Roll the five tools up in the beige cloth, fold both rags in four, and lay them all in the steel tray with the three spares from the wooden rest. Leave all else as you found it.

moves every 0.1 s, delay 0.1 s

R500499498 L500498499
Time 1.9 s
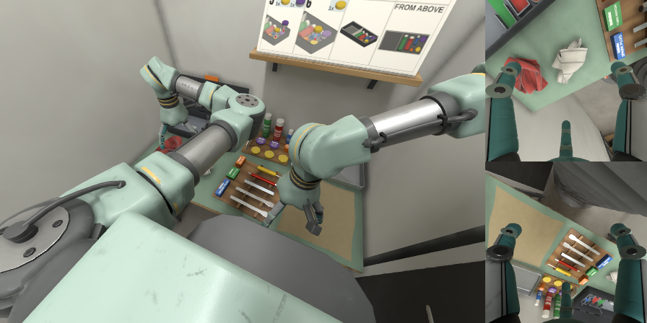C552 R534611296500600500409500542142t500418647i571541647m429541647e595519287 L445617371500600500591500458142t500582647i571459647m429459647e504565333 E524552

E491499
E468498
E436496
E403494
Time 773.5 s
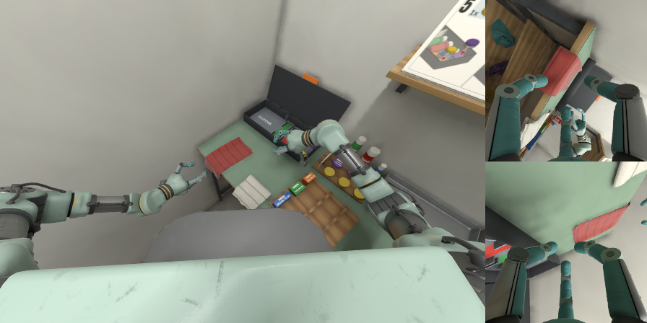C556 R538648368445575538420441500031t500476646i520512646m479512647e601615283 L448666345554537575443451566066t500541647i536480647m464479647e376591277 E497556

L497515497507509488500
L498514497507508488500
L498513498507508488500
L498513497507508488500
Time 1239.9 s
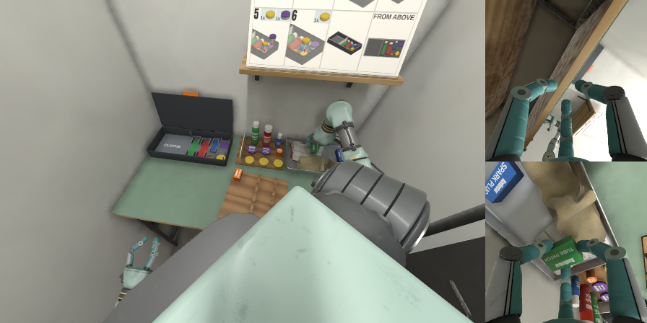C552 R589651386501599512404505471043t500468646i525513645m475514646e593612310 L411682288511500599413451510034t500525647i521488647m478488647e434639183 E458552

R522502516500498499500
R520502515500498499500
R519502514499498500500
R518503513
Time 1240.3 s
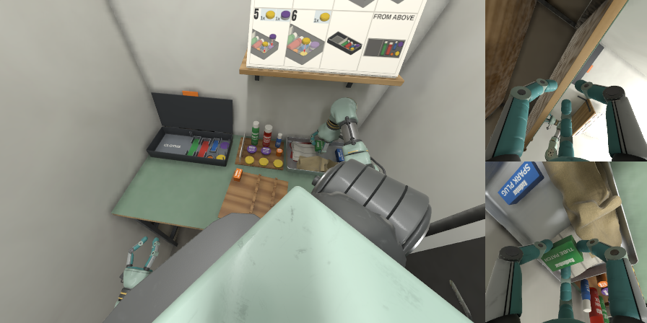C552 R596652395501599512406505467043t500468646i525513645m475514646e592609319 L411681289510500600413451509034t500525647i521488647m478488647e436638185 E458552

R518504513499499500500t499511497i493496498
R517505512499499499500
R516505512
R515506512500498499500
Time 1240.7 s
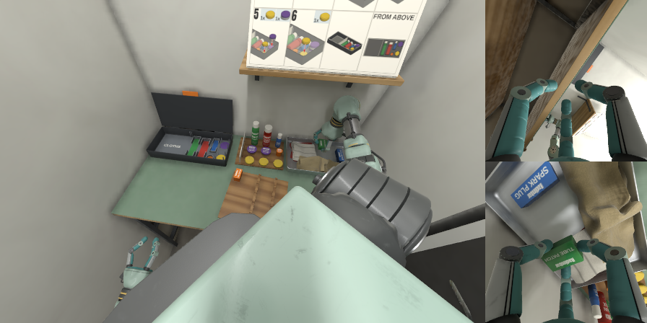C552 R602654400501600510406505466043t500468646i525513646m475514646e592604325 L411681289510500600413451509034t500525647i521488647m478488647e436638185 E458552

R514506511500498500500
R514507511499499500500
R513507510499499500500
R511508509499499500500
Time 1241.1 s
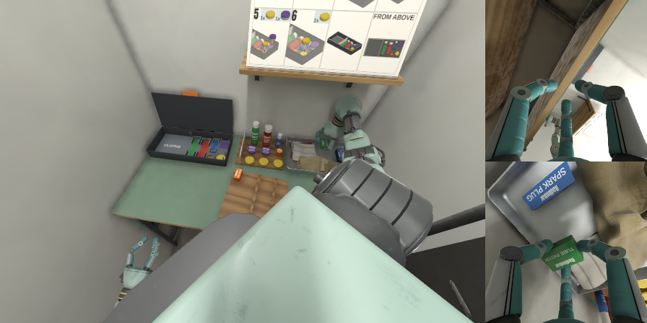C552 R606657404501600509407504464043t500468646i525513646m475514646e591600329 L411681289510500600413451509034t500525647i521488647m478488647e436638185 E458552

R510508507m512489494
R507505505
hold
hold
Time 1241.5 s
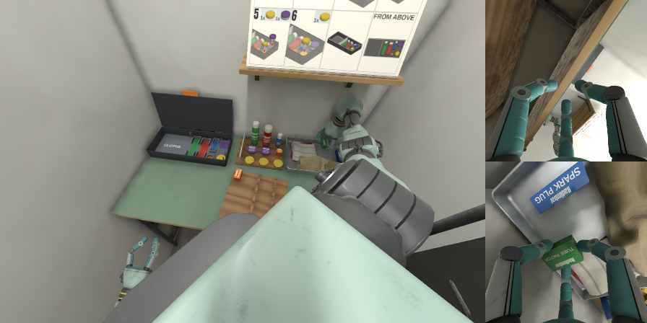C552 R609660407501600508407503463043t500468646i525513646m475514645e589596334 L411681289510500600413451509034t500525647i521488647m478488647e436638184 E458552

hold
hold
R500503499
R500508499
R500511500
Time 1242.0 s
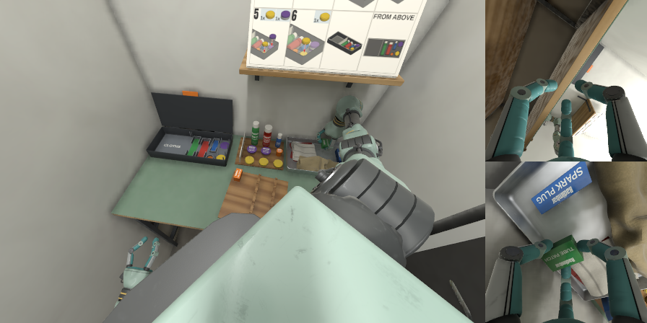C552 R609661407501600508407504463043t500468646i525513646m475514645e588595336 L411681289510500600413451509034t500525647i521488647m478488647e436638184 E458552

R500511500
R500510500
R500509500
R500508499
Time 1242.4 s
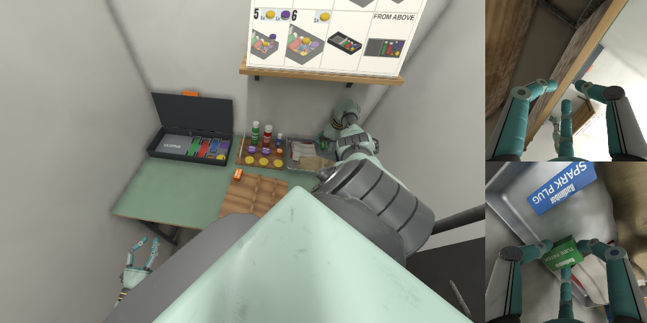C552 R610665408501600508407504463043t500468646i525513646m475514645e586594337 L411681289510500600413451509034t500525647i521488647m478488647e436638184 E458552

R500507499
R500506498
R499505498m511489495
R499504498
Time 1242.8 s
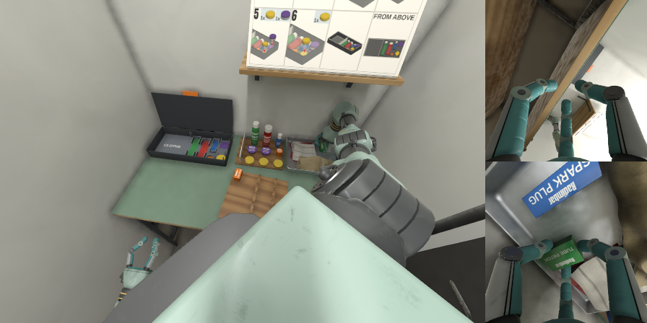C552 R610668408501600508407504463043t500468646i525513646m475514645e585594339 L411681289510500600413451509034t500525647i521488647m478488647e436638184 E458552

R499504498
R500503498
R500502498
hold
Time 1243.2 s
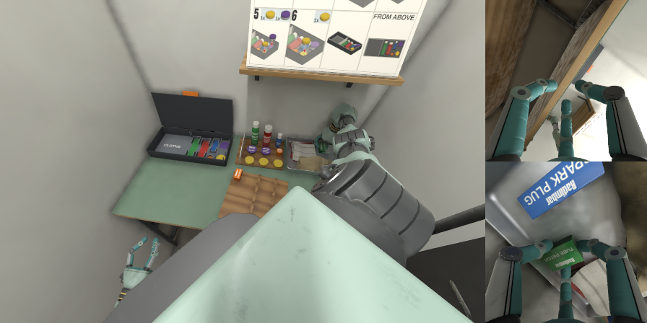C552 R610670408501600508407504463043t500468646i525513646m475514645e584593340 L411681289510500600413451509034t500525647i521488647m478488647e436638184 E458552

hold
hold
R499498498
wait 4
R499498498t500506499i496498499m505494498
Rt500501500i499500500m501500500
Rt500499500i501501500m499501500
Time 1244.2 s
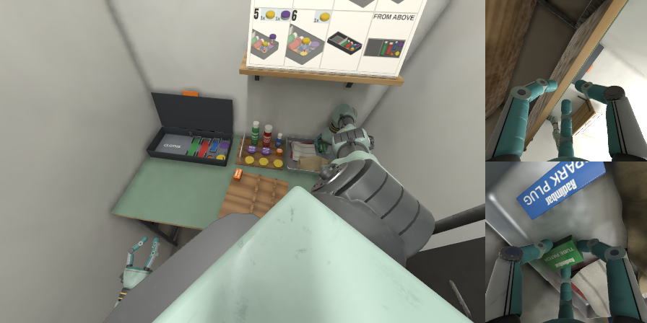C552 R610670408501600508407504463044t500467647i525513646m474514646e584593340 L411681289510500600413451509034t500525647i521488647m478488647e436638184 E458552

Rt500497500i503501500m498501500
Rt500496500i504502500m497501500
Rt500494500i507504500m494503500
Ri507505501m494504501
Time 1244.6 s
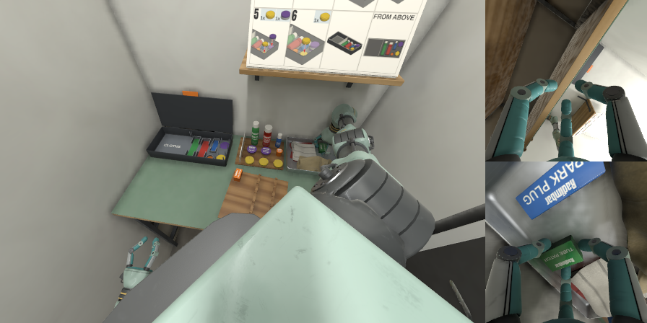C552 R609670408501600508407504463052t500463647i529515646m471516646e583593340 L411681289510500600413451509034t500525647i521488647m478488647e436638184 E458552

Rt500498500
Ri505504501
hold
Ri504503501m499501500
Ri503503501
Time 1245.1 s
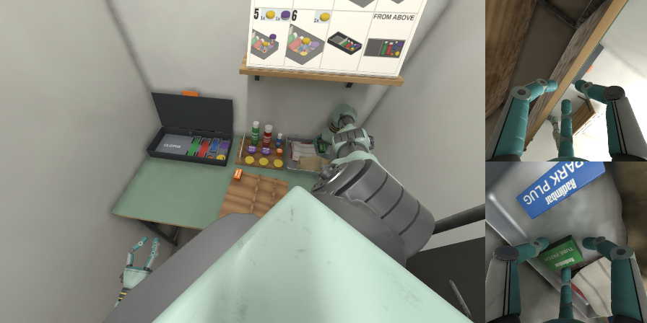C552 R609670408501600508407504463061t500461647i533519646m467519647e584593340 L411681289510500600413451509034t500525647i521488647m478488647e436638184 E458552

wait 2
R499497497i503503500
R499495497
R499492498
R500489498i500499500
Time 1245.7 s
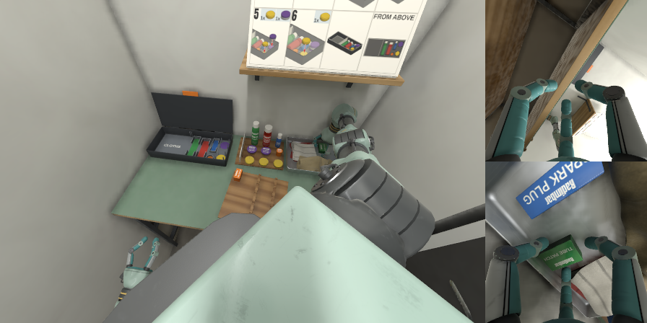C552 R609670408501600508407504463064t500461647i536522647m466520647e584594339 L411681289510500600413451509034t500525647i521488647m478488647e436638184 E458552

R500487498i498498500
R500487498
R499486498
R500486497i499499500
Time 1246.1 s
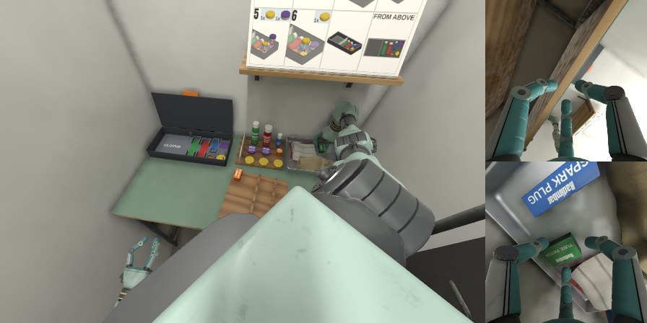C552 R609666408501600508407504463063t500461647i535521647m466520647e586595337 L411681289510500600413451509034t500525647i521488647m478488647e436638184 E458552

R499485497
R498485496
R497484493501500500500
R497483490502501500500
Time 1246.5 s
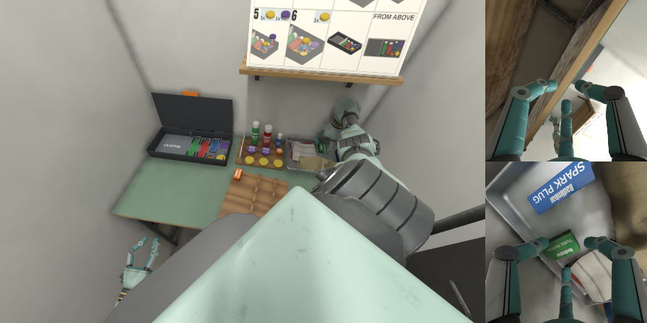C552 R609663408501600508407504464063t500461647i535520647m466520647e587595336 L411681289510500600413451509034t500525647i521488647m478488647e436638184 E458552

R496481488
R495480485502501500500
R493479483502501500500e507515481
R493479482502501500500e507514480
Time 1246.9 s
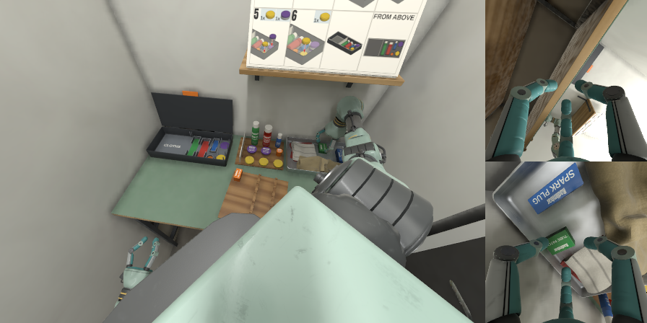C552 R608657405501599510407505464063t500461647i534520647m466520647e591599330 L411681289510500600413451509034t500525647i521488647m478488647e436638184 E458552

R494482484
R497488489
hold
hold
